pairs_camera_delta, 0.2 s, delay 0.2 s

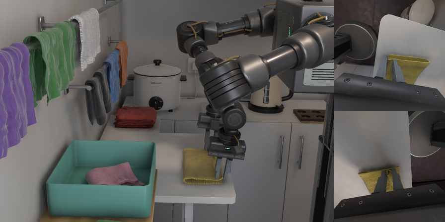R 157 133 1658, -12 97 22, 99 12 2, 16. L 172 202 1437, -12 92 38, -99 -13 -1, 16. Base. Camera 645, 1 -95 -30

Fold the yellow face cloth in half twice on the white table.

R: position x=+22 y=+0 z=-1 rotation rx=+0.5 ry=+1.0 rz=-3.7 | L: position x=+8 y=+0 z=+0 rotation rx=-0.9 ry=+1.0 rz=-3.2
